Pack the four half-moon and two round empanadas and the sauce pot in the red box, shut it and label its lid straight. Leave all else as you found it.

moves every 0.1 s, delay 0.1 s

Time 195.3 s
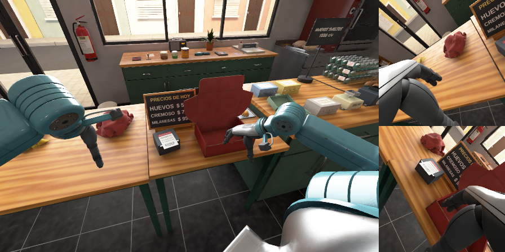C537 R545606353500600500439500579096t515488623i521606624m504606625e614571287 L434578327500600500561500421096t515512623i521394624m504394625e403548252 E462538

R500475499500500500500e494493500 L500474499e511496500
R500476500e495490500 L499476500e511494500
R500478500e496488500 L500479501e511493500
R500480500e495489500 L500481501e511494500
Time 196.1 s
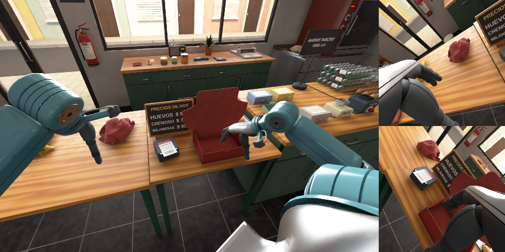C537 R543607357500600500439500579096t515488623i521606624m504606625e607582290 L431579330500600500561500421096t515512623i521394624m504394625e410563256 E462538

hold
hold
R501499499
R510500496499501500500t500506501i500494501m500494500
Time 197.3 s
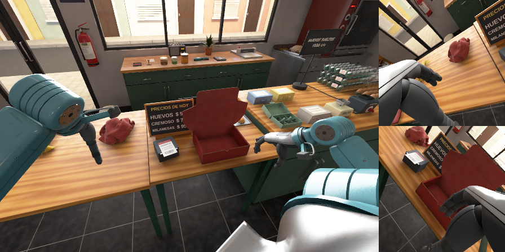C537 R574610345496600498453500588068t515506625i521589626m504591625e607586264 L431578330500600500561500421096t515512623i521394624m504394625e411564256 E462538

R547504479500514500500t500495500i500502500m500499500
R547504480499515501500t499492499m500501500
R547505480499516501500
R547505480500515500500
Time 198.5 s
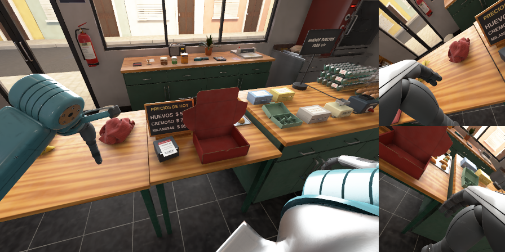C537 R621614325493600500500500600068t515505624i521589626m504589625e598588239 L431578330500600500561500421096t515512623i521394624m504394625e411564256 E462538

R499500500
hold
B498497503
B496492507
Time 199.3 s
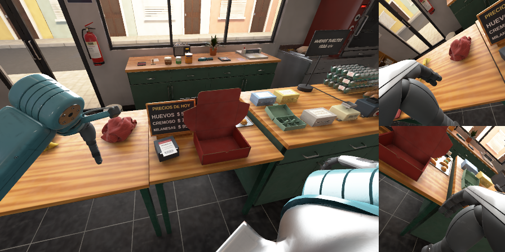C537 R621614325493600500500500600068t515505624i521589626m504589625e597588238 L431578330500600500561500421096t515512623i521394624m504394625e410564256 E462538

B483466531
L501500501 B481462534
B478458538
B476454542
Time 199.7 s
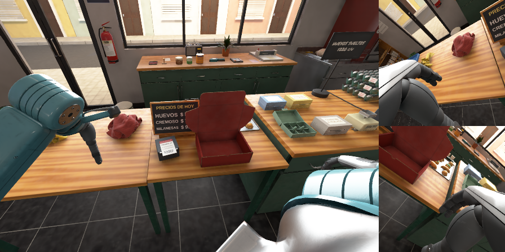C537 R620614325493600500500500600068t515505624i521589626m504589625e596588237 L431578330500600500561500421096t515512623i521394624m504394625e409564257 E462538

B475451545
B474448547
B473444550
B471441552
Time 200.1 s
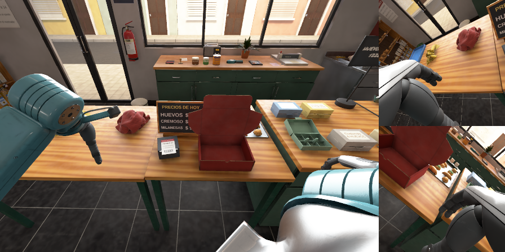C537 R621614325493600500500500600068t515505624i521589626m504589625e595588237 L431578330500600500561500421096t515512623i521394624m504394625e408564257 E462538

B470440554
B470439556
B469437557
B469436557
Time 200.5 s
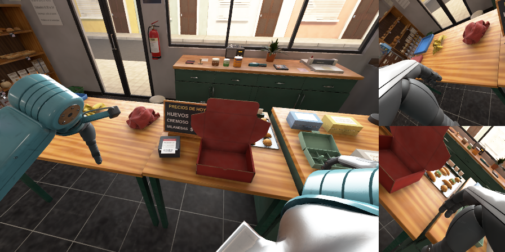C537 R620614325493600500500500600068t515505624i521589626m504589625e595588237 L431578330500600500561500421096t515512623i521394624m504394625e408564258 E462538

B469436557
B469437556
B469438556
B470439555
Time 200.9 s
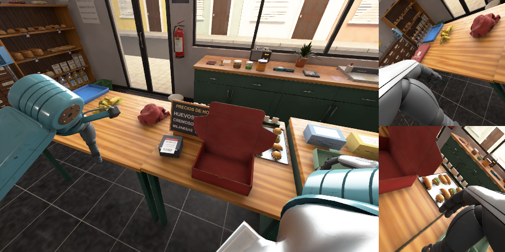C537 R620614325493600500500500600068t515505624i521589626m504589625e595588237 L431578330500600500561500421096t515512623i521394624m504394625e407564257 E462538

B471441553
B472443551
B473445549
B474448547
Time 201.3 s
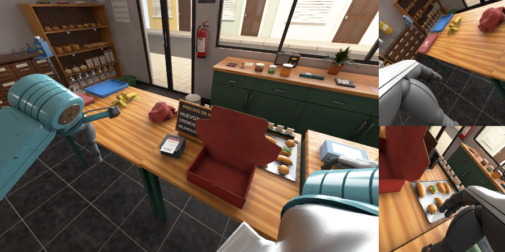C537 R620614325493600500500500600068t515505624i521589626m504589625e595588237 L431578330500600500561500421096t515512623i521394624m504394625e408564257 E462538

B476452544
B477456540
B479460536
B481465533
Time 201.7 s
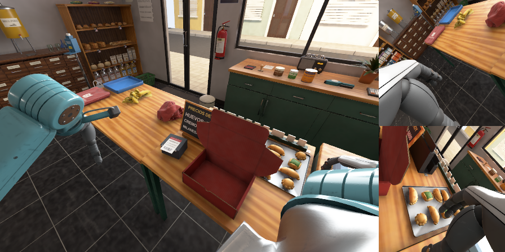C537 R620614325493600500500500600068t515505624i521589626m504589625e596588237 L431578330500600500561500421096t515512623i521394624m504394625e409564257 E462538

B484469529
B486474524
B489479519
B491484515
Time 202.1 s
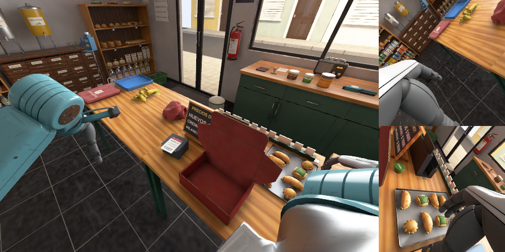C537 R620614325493600500500500600068t515505624i521589626m504589625e597588238 L431578330500600500561500421096t515512623i521394624m504394625e409564256 E462538

B494489510
B497494505
hold
hold
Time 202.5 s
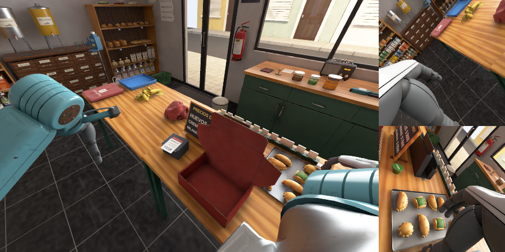C537 R620614325493600500500500600068t515505624i521589626m504589625e598588239 L431578330500600500561500421096t515512623i521394624m504394625e411564256 E462538

hold
hold
hold
hold
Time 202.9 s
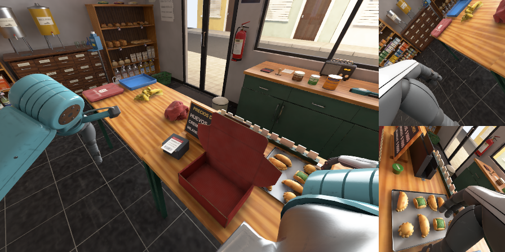C537 R620614325493600500500500600068t515505624i521589626m504589625e598588239 L431578330500600500561500421096t515512623i521394624m504394625e411564256 E462538

hold
E502501
E516510
E536524
E549532
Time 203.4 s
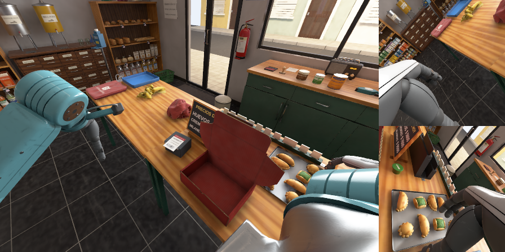C539 R624614320493600500504500600068t515505624i521589626m504589625e598587236 L435578333500600500558500419096t515512623i521394624m504394625e412563259 E464539

E543528
hold
hold
hold
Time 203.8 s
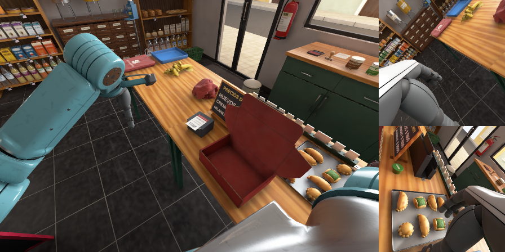C545 R637612300493600502521500598068t515505624i521589626m504589625e598585220 L453576343500600500544500410096t515512623i521394624m504394625e418561275 E474546

hold
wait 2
R500502501
R499511504
R498523509500500499500
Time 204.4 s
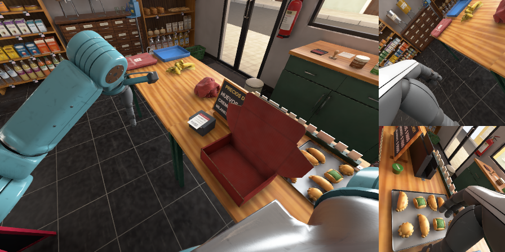C545 R637612299493600502521500598068t515505624i521589626m504589625e598585220 L454576344500600500543500410096t515512623i521394624m504394625e418561275 E474546

R497535514499501498500
R495543517499501497500
R495548518
R495549518500501497500
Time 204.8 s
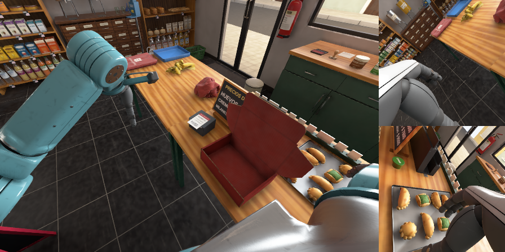C545 R636626304495600501522500597068t515505624i521589626m504589625e595591223 L454576344500600500543500410096t515512623i521394624m504394625e418561275 E474546

R496548518500501497500
R496546517499501497500
R497538513
R498528509
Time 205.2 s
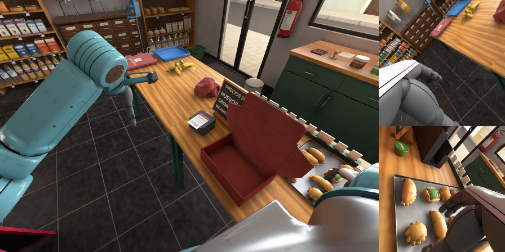C545 R635646312499600500523500597068t515505624i521589626m504589625e590598230 L454576344500600500543500410096t515512623i521394624m504394625e418561275 E474546

R499515504
hold
hold
hold
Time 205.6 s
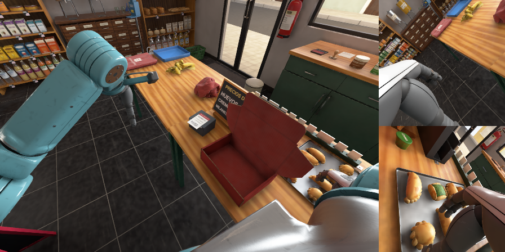C545 R634654314500600500524500597068t515505624i521589626m504589625e589601233 L454576344500600500543500410096t515512623i521394624m504394625e418561275 E474546

R500509499
R500518499e493506505
R500523500
R500522500
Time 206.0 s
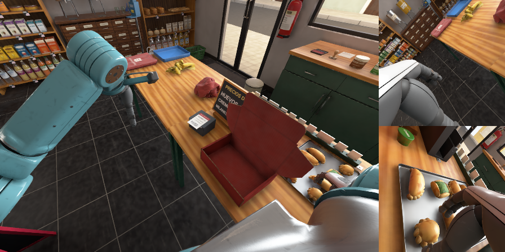C545 R634659314499600500524500597068t515505624i521589626m504589625e587602234 L454576344500600500543500410096t515512623i521394624m504394625e418561275 E474546

R500519500500500499500
R500515500
R499509500
hold
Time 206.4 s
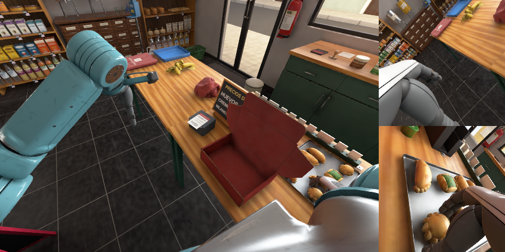C545 R634667314500600500524500597068t515505624i521589626m504588625e586603237 L454576344500600500543500410096t515512623i521394624m504394625e418561275 E474546

hold
Rt500504500i500499499m500497500
Rt500507500i500497499m500495500
Ri500496500
Rt500505500i500494500m500495500
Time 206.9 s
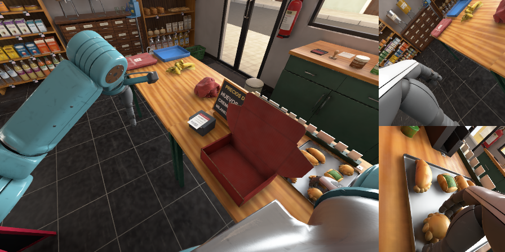C545 R634667314500600500524500597063t515508624i521587625m504587625e586603237 L454576344500600500543500410096t515512623i521394624m504394625e418561275 E474546

R501500499t500504500i500494500m500495500
Rt500504500i500495500m500495500
Rt500504500i500495500m500495500
Rt500499500i500500501m500495500
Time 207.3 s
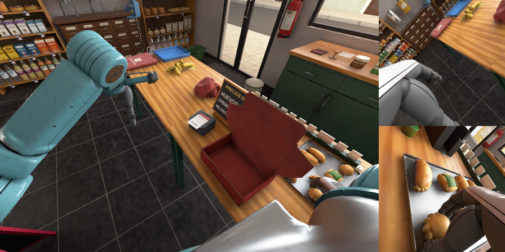C545 R634667314500600500524500597052t515514624i521581625m504581625e586603237 L454576344500600500543500410096t515512623i521394624m504394625e418561275 E474546

Rt500502500i500499500m500499500
Rt500508500i500496500
Rt501513499i500493499m500499500
Rm500497499
Rt501512498i500491499m500495499
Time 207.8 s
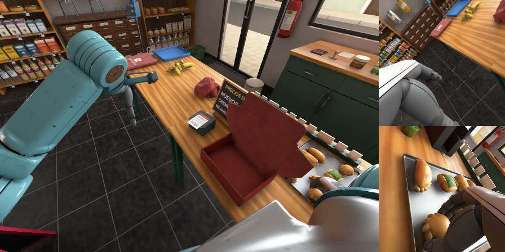C545 R634667314500600500524500597049t515516624i521579625m504580625e586603237 L454576344500600500543500410096t515512623i521394624m504394625e418561275 E474546

Rm500494499
hold
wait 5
R498494499
R495486498501499500500
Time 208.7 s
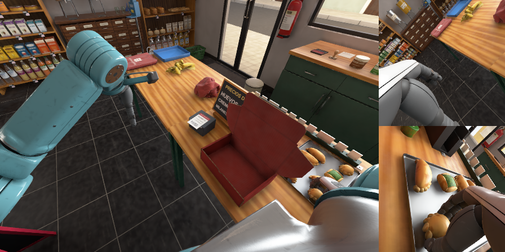C545 R634667314500600500524500597046t516517624i521578625m504578625e586603237 L454576344500600500543500410096t515512623i521394624m504394625e418561275 E474546

R487480493502496499500
R476479487502493498500
R465482480503489498500
R458486476504486498500
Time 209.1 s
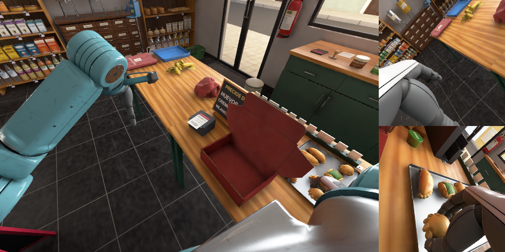C545 R628659311502600502518498598046t515517624i521578625m504578625e583602229 L454576344500600500543500410096t515512623i521394624m504394625e418561275 E474546

R455490475503485498500e487479460
R453492477502485499500e500469460
R452490483501485501500e511465466
R452488491501486502500e516468476
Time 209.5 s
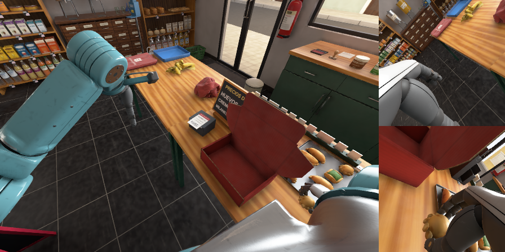C545 R609654301504600507497493600046t515517624i521578625m504578625e578593213 L454576344500600500543500410096t515512623i521394624m504394625e418561275 E474546

R454484504500489502500e511484491
R458481517499492502500
R462480529498495503500
R467482536498497502500t499511499
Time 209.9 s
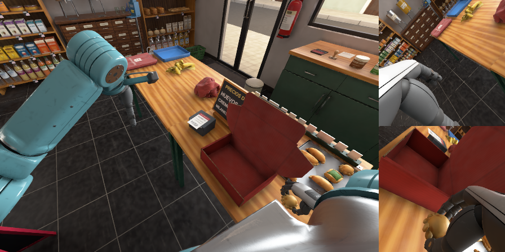C545 R590647302501600507481493598046t515517624i521578625m504578625e581586207 L454576344500600500543500410096t515512623i521394624m504394625e418561275 E474546

R472487542498498502500e516523538
R476492546498499501500e530517547
R481499547497500500500e533512553
R486504545497500499500e520514552
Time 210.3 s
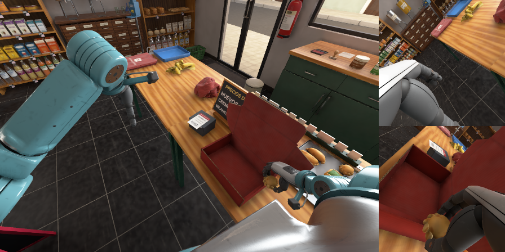C545 R577642319499600504478496597046t514516624i521578625m504578625e588596223 L454576344500600500543500410096t515512623i521394624m504394625e418561275 E474546

R490505537498501499500e506514543
R493504527e499511530
R497502514500500500500
hold
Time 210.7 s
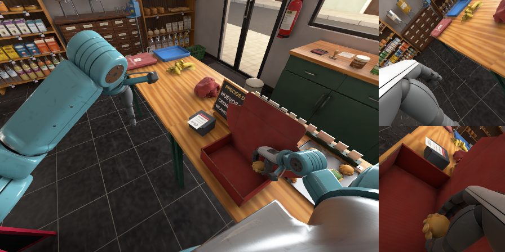C545 R572644335500600500479500598046t514516624i521578625m504578625e593601241 L454576344500600500543500410096t515512623i521394624m504394625e418561275 E474546

R500500500500500500500t502511498
hold
R500502499
R500512498
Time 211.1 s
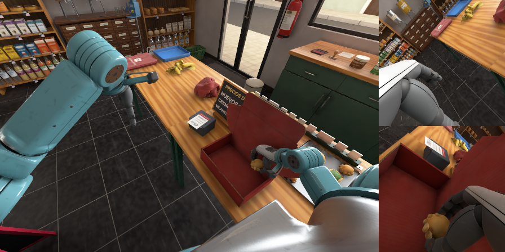C545 R572644336500600500478500598046t515516624i521578625m504578625e593601243 L454576344500600500543500410096t515512623i521394624m504394625e418561275 E474546

R500524498
R500531499
R499534500
R499533500
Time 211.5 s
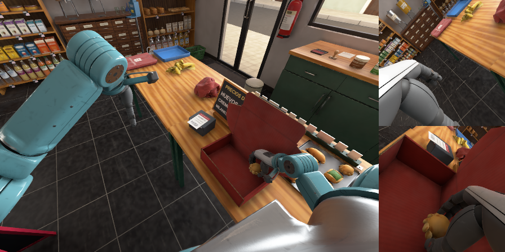C545 R572653336500600500478500598046t515516624i521578625m504578625e590602242 L454576344500600500543500410096t515512623i521394624m504394625e418561275 E474546

R500530500
R500522499
R500514499
R500506500
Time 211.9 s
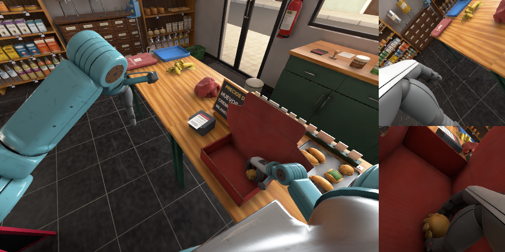C545 R572665336500600500478500598046t515516624i521578625m504578625e588604242 L454576344500600500543500410096t515512623i521394624m504394625e418561275 E474546

R500502500
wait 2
Rt500506500i500496500m500498500
Rt500499500i500499500m500499500
Ri500501500m500501500
Rt500499500i500502500m500502500
Rt500499500i500503500m500503500
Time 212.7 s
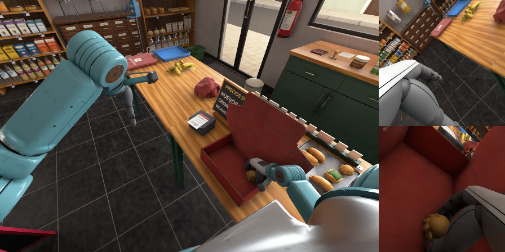C545 R572667336500600500478500598050t515514624i521579625m504579625e587604243 L454576344500600500543500410096t515512623i521394624m504394625e418561275 E474546

Rt500498500i500503500m500503500
Rt500495500i500505500m500506500
Rt500495500i500506500m500506500
Rt500495500m500505500
Rt500499500i499503500m500503500
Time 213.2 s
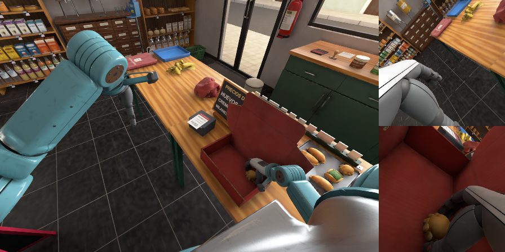C545 R572667336500600500478500598060t515509624i521584625m504585625e587604243 L454576344500600500543500410096t515512623i521394624m504394625e418561275 E474546

R500496500
R500487500t500501500
R500474499t500503500i500499500
R500463496500501500500t500507500i500496500m500498500
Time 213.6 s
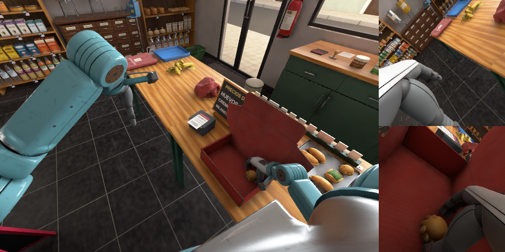C545 R572663336500600500478500598062t515509624i521586625m504587625e588604242 L454576344500600500543500410096t515512623i521394624m504394625e418561275 E474546

R501457489502503501500t500502500i500499500m500499500
R501455481503505502500t500498500i500499500m500497500e499491473
R503463470504508503500e498484461
R506477460506511504500e502472449
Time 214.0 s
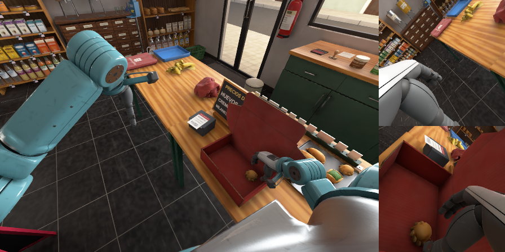C545 R572645330498600504484496599058t515511624i521584625m504585625e589601235 L454576344500600500543500410096t515512623i521394624m504394625e418561275 E474546

R511491454506514504500e494466441
R517501450506516503500e476466439
R526507451505517501500e473465447
R534509456503518500500e484464461
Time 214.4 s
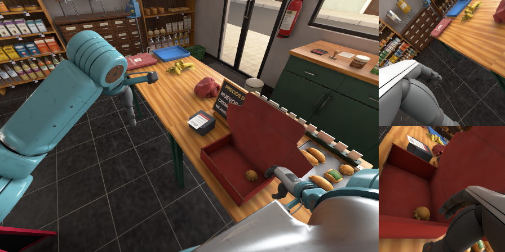C545 R578642310495599513506487599059t515510624i521584625m504584625e585588211 L454576344500600500543500410096t515512623i521394624m504394625e418561275 E474546

R542508466500519500500e500468477
R548505475497519499500e510476490
R553503486496518499500
R554501496495518500500
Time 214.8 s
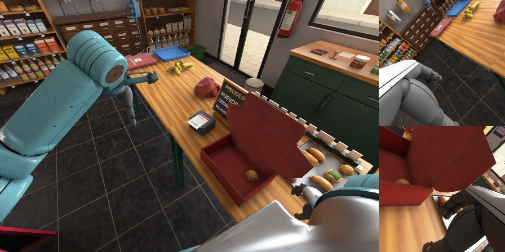C545 R597644297500599513532487594059t515510624i521584625m504584625e583574200 L454576344500600500543500410096t515512623i521394624m504394625e418561275 E474546

R554499506495519500500
R554497514494519501500
R553495521494518501500
R551494526495518501500
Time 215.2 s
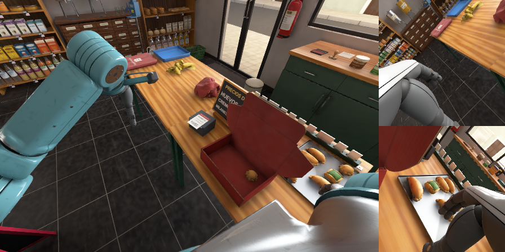C545 R620644299501600505557495582059t515510624i521584625m504584625e590577206 L454576344500600500543500410096t515512623i521394624m504394625e418561275 E474546

R549493528496518502500e519524542
R547491530497518502500e518522545
R546490531497517502500
R546489532497517501500
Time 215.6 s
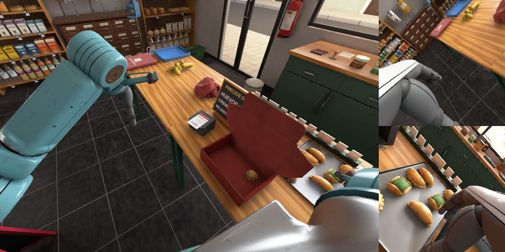C545 R641640311498600500577502564059t515510624i521584625m504584625e600586223 L454576344500600500543500410096t515512623i521394624m504394625e418561275 E474546

R546488533498518501500
R545486533499518500500
R544485532500518499500
R544484531500518498500
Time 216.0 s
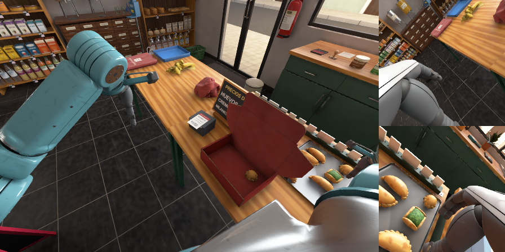C545 R661635325495600498591505542059t515510624i521584625m504584625e610586245 L454576344500600500543500410096t515512623i521394624m504394625e418561275 E474546

R543483531500519497500
R542483530500519497500e512476555
R536487526500516497500
R528493520500512496500
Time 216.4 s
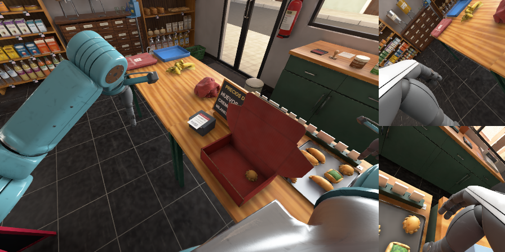C545 R679628338497600500599503515059t515510624i521584625m504584625e616579269 L454576344500600500543500410096t515512623i521394624m504394625e418561275 E474546

R518497512500508497500
R509499504
hold
R500501500500500499500
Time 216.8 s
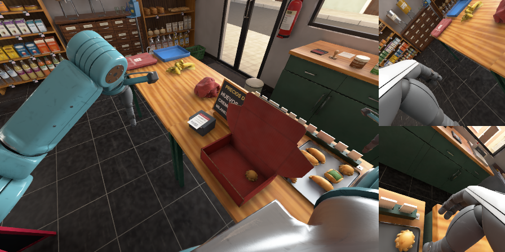C545 R686626342499600500600501505059t515510624i521584625m504584625e617573282 L454576344500600500543500410096t515512623i521394624m504394625e418561275 E474546

hold
hold
R500502500 L500502500
R500508500e497511502 L500508500e505514501
